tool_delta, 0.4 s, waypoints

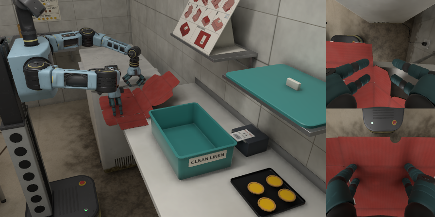R -277 738 1342, 0 100 0, -33 0 94, 102, tips 19 -59 131, 19 59 131, -19 59 131, -19 -58 131. L -198 719 1603, -8 100 -3, 93 8 35, 41, tips 19 29 113, 19 -29 113, -19 -29 113, -19 29 113. Base. Camera 1602, -1 48 87, 100 1 0

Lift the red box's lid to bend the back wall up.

R469491487500500501499t500501500i500500500m500499500r500500500 L500501500500500500499t500500500i500500500m500500501r500500500
